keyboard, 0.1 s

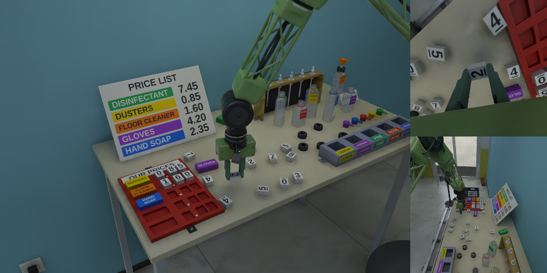R 80 676 850, 0 100 0, -98 0 -21, 32. Base. Camera 1540, -1 52 85, 100 2 0

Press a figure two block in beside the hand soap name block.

> a14 r3 s3 q9 x32
